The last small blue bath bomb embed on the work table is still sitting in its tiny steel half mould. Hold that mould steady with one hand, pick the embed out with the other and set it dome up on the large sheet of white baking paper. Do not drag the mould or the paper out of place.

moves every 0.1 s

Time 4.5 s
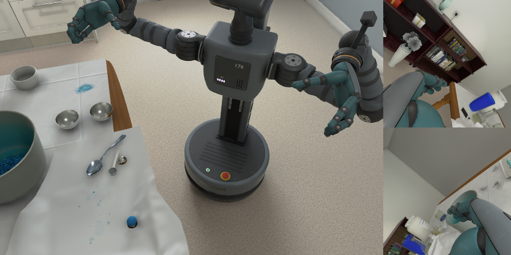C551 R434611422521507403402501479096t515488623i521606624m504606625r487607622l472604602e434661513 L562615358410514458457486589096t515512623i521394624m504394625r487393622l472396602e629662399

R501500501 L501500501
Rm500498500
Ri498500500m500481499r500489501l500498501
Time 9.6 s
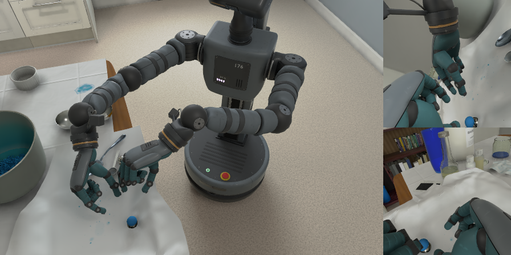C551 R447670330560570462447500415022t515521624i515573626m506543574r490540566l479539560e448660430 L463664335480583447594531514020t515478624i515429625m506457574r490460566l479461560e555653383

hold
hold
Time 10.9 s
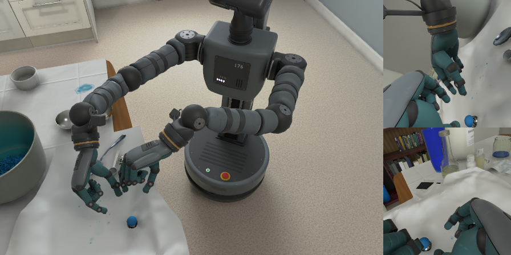C551 R448671330560571462446500416022t515521624i515573626m506543574r490540566l479539560e448660431 L464664335480583447594531513020t515478624i515429625m506457574r490460566l479461560e555653383

R509501496 L501502495
R512504494 L500505492
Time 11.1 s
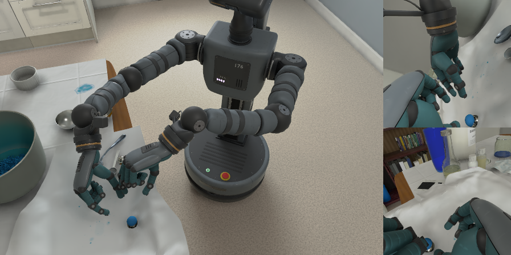C551 R450671329560570462447500416022t515521624i515573626m506543574r490540566l479539560e448660430 L463665334480583447594531513020t515478624i515429625m506457574r490460566l479461560e555654383

R515508492 L499510489
R516511491 L498513488
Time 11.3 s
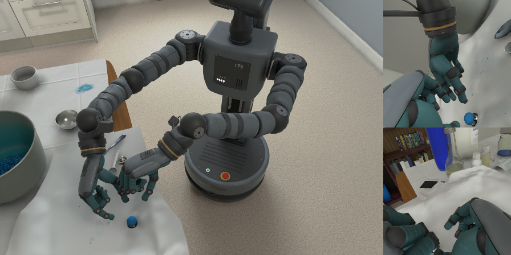C551 R453673326560571462446500416022t515521624i515573626m506543574r490540566l479539560e450660429 L463667331480583447594531513020t515478624i515429625m506457574r490460566l479461560e553655384

R515513491 L498515487
R514514493 L499515487
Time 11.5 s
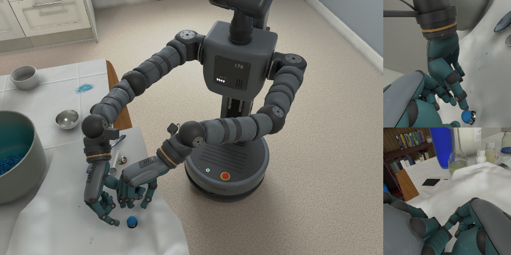C551 R456676324560571462446500416022t515521624i515573626m506543574r490540566l479539560e452662427 L462671327480583447594531513020t515478624i515429625m506457574r490460566l479461560e551656384

R511514496 L499515490
R508513498 L499516492
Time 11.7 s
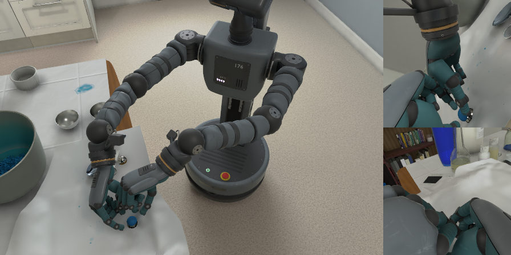C551 R458680323560571462446500416022t515521624i515573626m506543574r490540566l479539560e452663427 L462674325480583447594531513020t515478624i515429625m506457574r490460566l479461560e549657385

R505510499 L499514495499500500500e492502503
R504506500 L500510496e493499503
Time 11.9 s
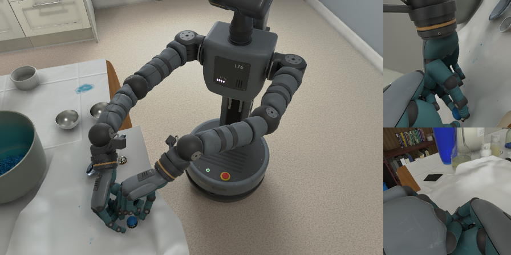C551 R458681322560571462446500416022t515521624i515573626m506543574r490540566l479539560e453665426 L461677324481583447594530513020t515478624i515429625m506457574r490460566l479461560e548658386

R503503502 L501505498e495500503
L501503501e497500502
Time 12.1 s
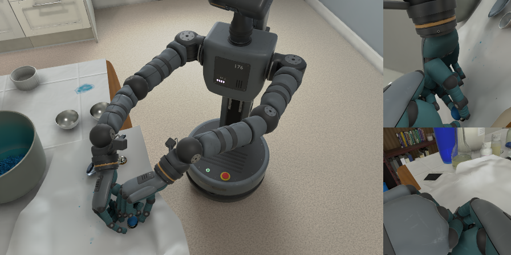C551 R459682322560571462447500416022t515521624i515573626m506543574r490540566l479539560e453665426 L461679323481582447594531513020t515478624i515429625m506457574r490460566l479461560e548658386

R501500502
hold
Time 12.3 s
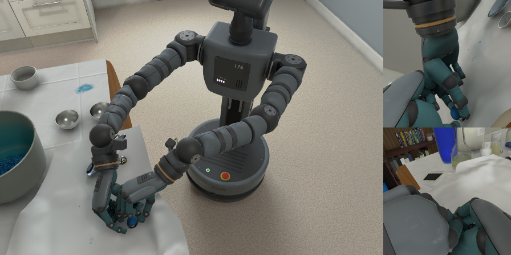C551 R458682322560571462446500416022t515521624i515573626m506543574r490540566l479539560e453666426 L461679323480582447594531513020t515478624i515429625m506457574r490460566l479461560e548657386

hold
hold
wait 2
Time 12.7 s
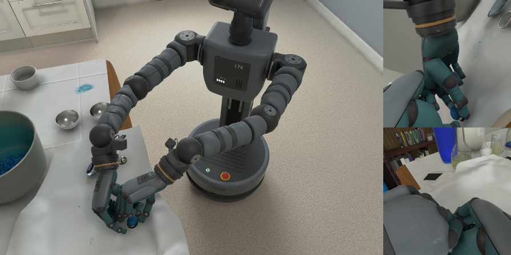C551 R458682322560571462446500416022t515521624i515573626m506543574r490540566l479539560e453666426 L461679323480582447594531513020t515478624i515429625m506457574r490460566l479461560e548657386

L502500503
hold
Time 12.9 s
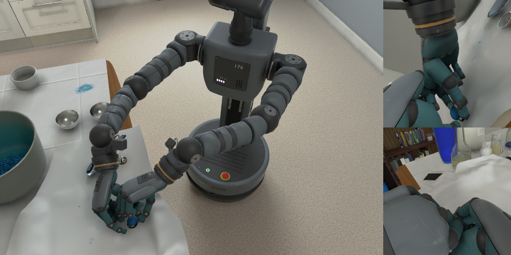C551 R458682322560571462446500416022t515521624i515573626m506543574r490540566l479539560e453666426 L461679323481582447594531513020t515478624i515429625m506457574r490460566l479461560e548657386

hold
R502501502t500502500i500496499 L502504502t500497500i500502500
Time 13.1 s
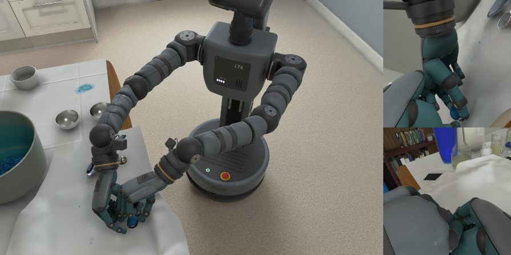C551 R458682322560570462446500416022t515521624i515573626m506543574r490540566l479539560e453666426 L461679323480582447594531513019t515477624i515429625m506457574r490460566l479461560e548657386

R501502502t500507500i500494500 L502509502t500494500i500505500
R501502502t500509500 L502507502
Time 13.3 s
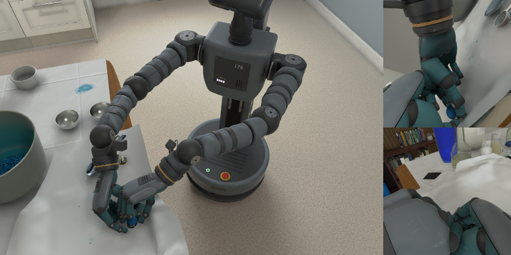C551 R458683322560571462446500416016t515525624i515569626m506543574r490540566l479539560e453666427 L461681323480582447594531513014t515473624i515431625m506457574r490460566l479461560e548659385

R502501502t500504500i500495500 Lt500495500i500505500
Rt500504500i500494500 Lt500496500i500505500
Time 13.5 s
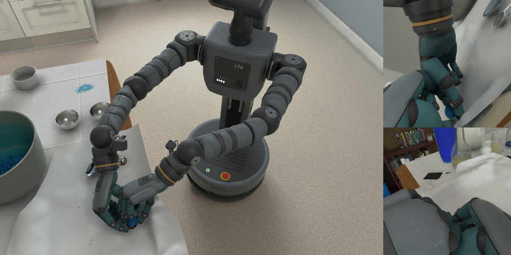C551 R458683323560570462446500416013t515527624i515567626m506543574r490540566l479539560e452666427 L461681323480582447594531513011t515471624i515433626m506457574r490460566l479461560e548659385

Rt500501499i500497499 Lt500496500i500505500
Rt500505499i501495499m500500498r500500498l500500498 Lt500498499i500504499
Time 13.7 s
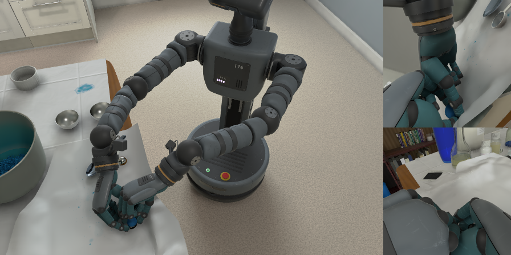C551 R458683323560570462446500416012t516527624i515565626m506543574r490540566l479539560e452667427 L461681323480583447594531513010t515470625i515434626m506457574r490460566l479461560e548659385

Ri501495499m500500497r500500497l500500497 Lt501495499i501507499m500500498r500500498l500500498
Rm500500497r500500497 Lm500500497r500500497
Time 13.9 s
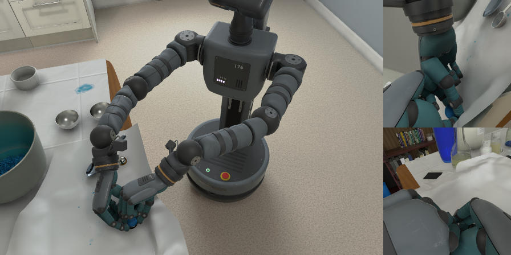C551 R458684323560570462446500416011t516528624i516564625m506544573r490540564l478539558e452667427 L461681323480583447594531513010t515470624i515434626m506457574r490460566l479461559e548659385

Rm500500497r500500497l501500498 Lm500500497r500500497l500500497
Rm500500497r500501498l501501498 Lt501494499i501507498m500500497r500500497
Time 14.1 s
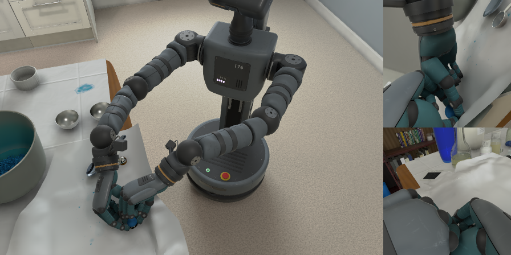C551 R458684323560570462446500416010t516529624i516563625m506544570r490540562l479539557e452667427 L461681323480582447594531513009t515470625i515435626m506457571r490460563l478461557e548659385

Rt500504499i500496499r500501498
Lm500500498r500499498l500499499
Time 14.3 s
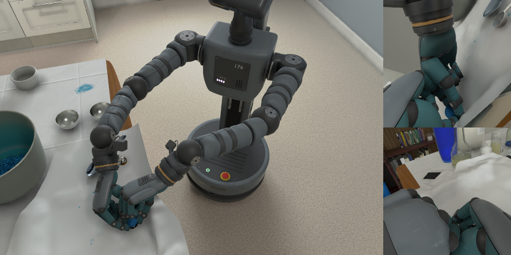C551 R458684323560570462446500416010t516529624i516563625m506544569r490541561l479540556e452667427 L461681323480582447594531513009t515470625i515435626m507457570r490460562l478461556e548659385

Rm500500499l500500499
hold
hold
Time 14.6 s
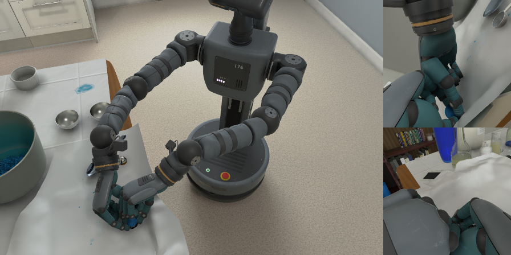C551 R458684323560570462446500416010t516529624i515563625m506544568r490541561l479540555e452667427 L461681323480582447594531513009t515470625i515435626m507456569r490459561l478460555e548659385

L502498502
L502496503
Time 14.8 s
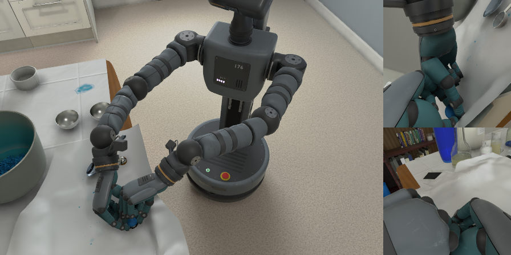C551 R459684323560570462447500416010t516529624i515563625m506544568r490541561l479540555e452667427 L461681323481583447594531513009t515470625i515435626m507456569r490459561l478460555e548659385

L503492505
L505488508
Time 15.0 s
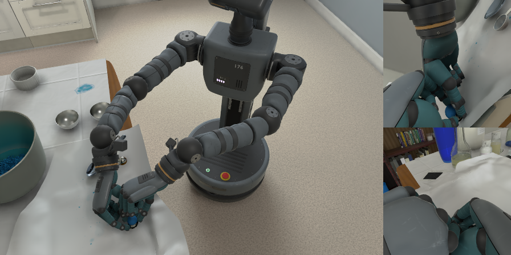C551 R458683323560570462447500416009t515529624i515563625m506544568r490541561l479540555e452666427 L461680324481583447594531513009t515470625i515435626m507456569r490459561l478460555e549658385

L508488516499503500500
L512490524497506498500
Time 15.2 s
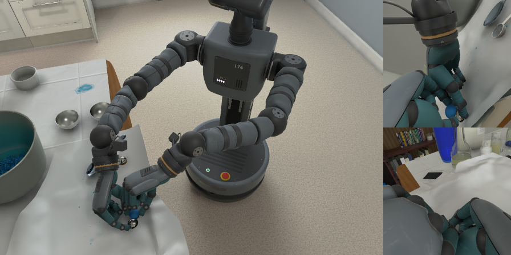C551 R458684323560570462446500416009t515529624i515563625m506544568r490541561l479540555e452666427 L463676328479582446595530510009t515470625i515435626m507456569r490459561l478460555e553657383

L513494532495509496500
L510498539494513495500
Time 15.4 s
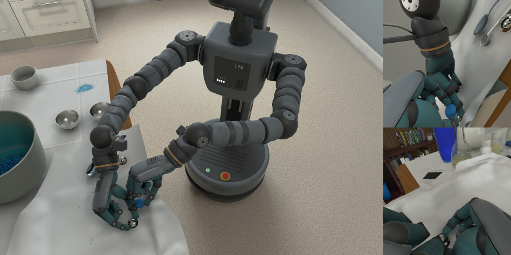C551 R458683323560570462446500416009t515529624i515563625m506544568r490541561l479540555e452666427 L466675335478580444596527501009t515470625i515435626m507457569r490459561l478460555e559657381

L504501541493516494500e517499496
L499502538492516494500
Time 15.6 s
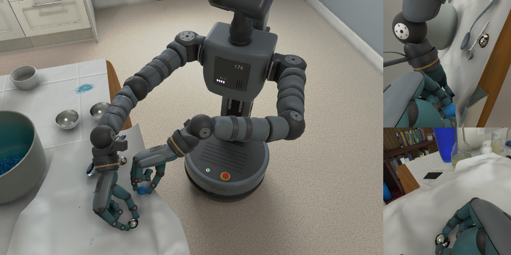C551 R459684323560570462447500415009t515529624i515563625m506544568r490541561l479540555e452667427 L466675344475578442597523488009t514470625i515435626m507457569r490459561l478460555e564657380

L492503536493516494500
L486504533493516494500
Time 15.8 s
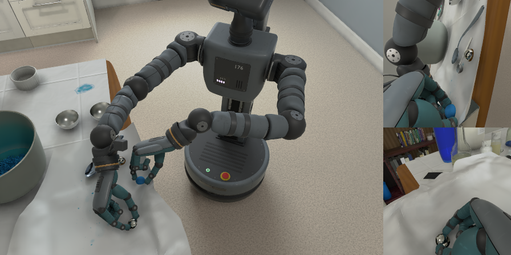C551 R459683323560571462447500415009t515529624i516562625m506544568r490541561l479540555e453667427 L463676351471576441595517475009t514470625i515435626m507457569r490459561l478460555e564657380

R501500501 L484508526494513495500
L485510518496509496500
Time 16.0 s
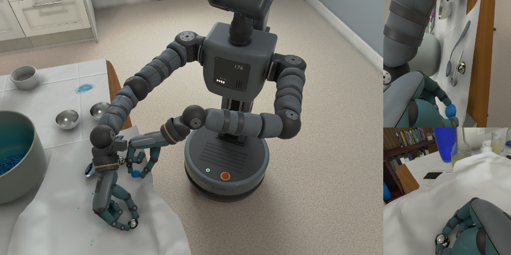C551 R458683323560571462446500416009t515529624i516562625m506544568r490541561l479540555e453667426 L459678356469574441593512466009t515470625i515435626m507457569r490459561l478460555e561657381

L490510509498505498500
L496510503
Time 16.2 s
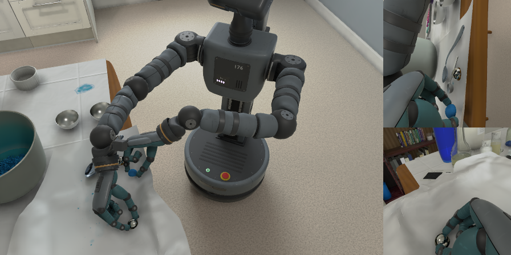C551 R458683323560570462446500416009t515529624i516562625m506544568r490541561l479540555e453666426 L457680358468574441592510463009t515470625i515435626m507457569r490459561l478460555e559658381

L500507501500501500500
L501503501
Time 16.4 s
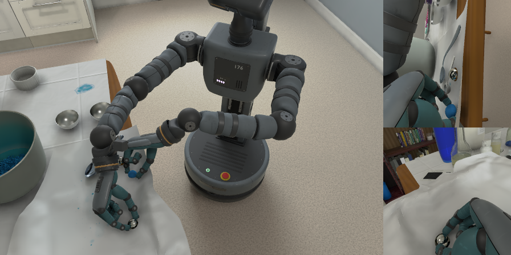C551 R459683322560571462446500416009t515529624i516562625m506544568r490541561l479540555e453666426 L457682358468574441592510462009t515470625i515435626m507457569r490459561l478460555e559659381

hold
hold
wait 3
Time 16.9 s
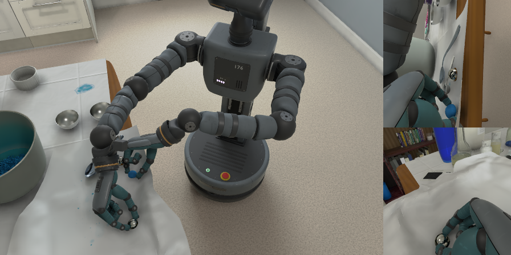C551 R458683322560571462446500416009t515529624i516562625m506544568r490541561l479540555e453666426 L457682358467574441592510462009t515470625i515435626m507457569r490459561l478460555e559659381

L501499499
hold
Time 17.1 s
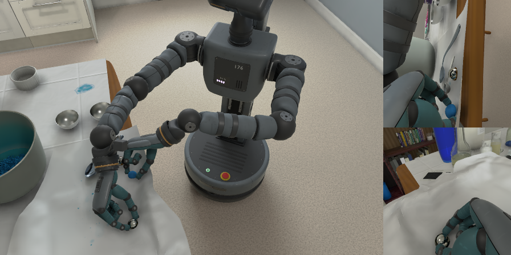C551 R458683322560571462446500416009t515529624i516562625m506544568r490541561l479540555e453666426 L457682357468574441592510462009t515470625i515435626m507457569r490459561l478460555e559659381

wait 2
L501501501
L501502501
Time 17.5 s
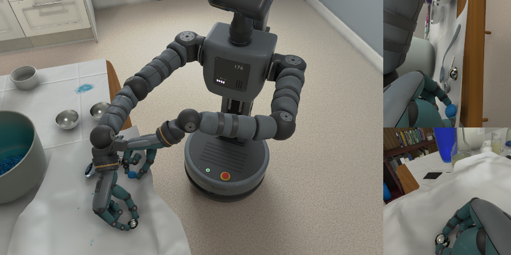C551 R458683323560571462446500416009t515529624i516562625m506544568r490541561l479540555e453666426 L457682357467574441592510462009t515470625i515435626m507457569r490459561l478460555e558659381

L501503501
L501504501
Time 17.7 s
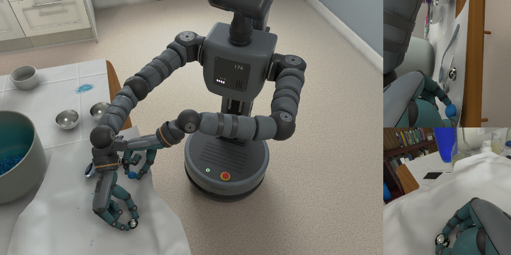C551 R458683323560571462446500416009t515529624i516562625m506544568r490541561l479540555e453666426 L457683357467574441592510462009t515470625i515435626m507457569r490459561l478460555e558659381

L501505500
L501504501
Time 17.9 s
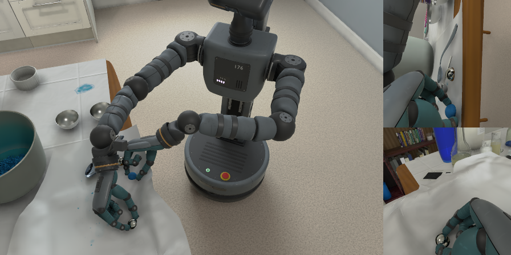C551 R458683323560571462446500416009t515529624i516562625m506544568r490541561l479540555e453666426 L456684357467574441592510462009t514470625i515435626m507457569r490459561l478460555e558660381

L502503501
L501503500
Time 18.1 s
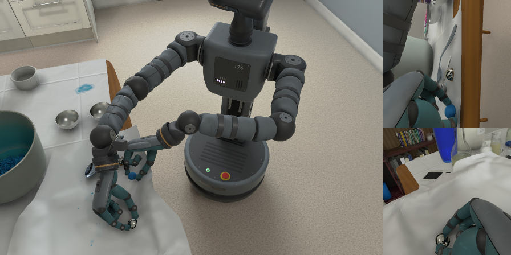C551 R458683323560571462446500416009t515529624i516562625m506544568r490541561l479540555e453666426 L457684357467574441592510462009t513470625i515435626m507457569r490459561l478460555e559660381

L501499500
hold
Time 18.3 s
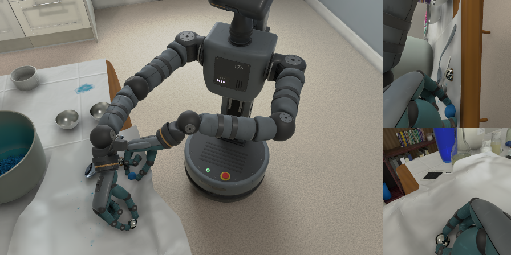C551 R458683323560571462446500416009t515529624i516562625m506544568r490541561l479540555e453666426 L457684357468574441592510462009t513470625i515435626m507457569r490459561l478460555e558660381

hold
L501500501
hold
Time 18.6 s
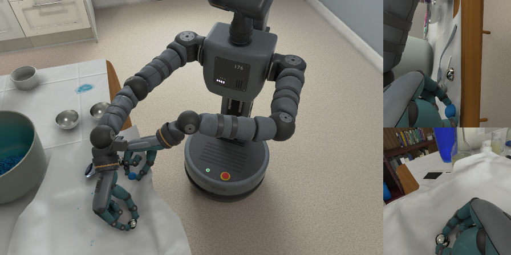C551 R458683323560571462446500416009t516529624i516562625m506544568r490541561l479540555e453666426 L457684357468574441592510462009t513470625i515435626m507457569r490459561l478460555e558660381

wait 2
R501499502t500503500i500498499 L501498501t502495499i501506499l501500500
R501497502t500499500i500502500m500500502r500500502l500500502 L502496501t502499499i501501499m500500502r500500502l501500501
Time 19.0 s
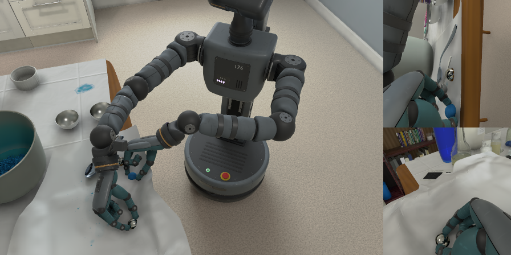C551 R458683323560571462447500416009t516529624i515563625m506544568r490541561l479540555e453666426 L457684357468574441592510462009t514470625i515435626m507457569r490459561l478460555e558660381

R500494502t500494500i500508500 L502491502t501505500i500496500m500501503r499500503l501501503
R499491503t500492500i500509500m500500502 L504487504t501507500i500494500m500501504r499499503l500502503
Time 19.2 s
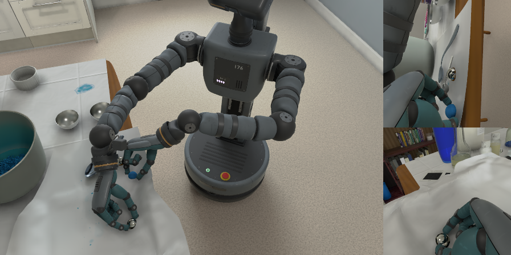C551 R458682323560571462446500416012t515528624i516565625m506544570r490541562l479540556e453666426 L457682357468574441592510462011t515472624i516434625m507457571r490459563l479460557e559659381

R498487505m500500502r500500502l500500502 L505484507t500506500i499494500m500500502r500500502l500501503
R496483506m500500502 L506481509i499497500m500499502r500500502
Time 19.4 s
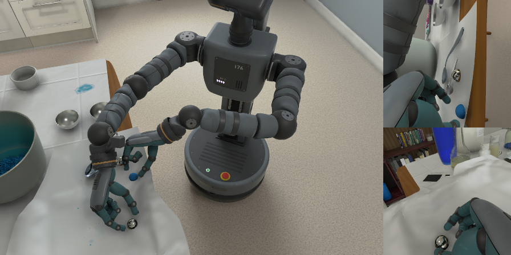C551 R458681323560571462446500416019t515523624i516571625m506544570r490541563l478540557e452665427 L457680358468574441592510462016t515476625i515431626m507457572r490459564l479461558e559657381

R493477507m500500502r500500502l500500502 L510478513i500499500
R490475509m500500503r500500502 L514477516r500501501
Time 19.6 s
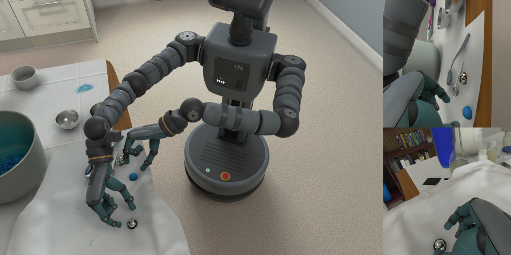C551 R455675324560571462446500416022t515521624i515572625m506544572r490541564l478540558e452662427 L459674361467574441592510462020t515477624i515429626m507457573r490459565l479461560e561655381

R489475510m500500502l500499501 L516478517
R489477510r500499501 L516482517
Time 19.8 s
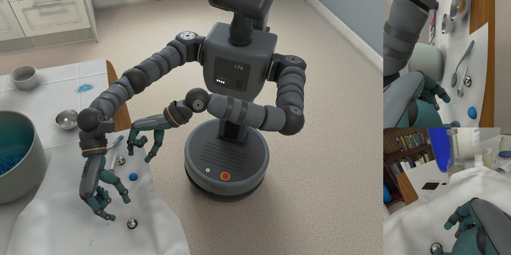C551 R453671326560571462446500416022t515521624i515572625m506543574r490541565l478540559e452658427 L462670364467574441592510462020t515478624i515429626m507457574r490459566l479461560e563652381

R490480510 L515485515
R491483509l501500500 L514487514
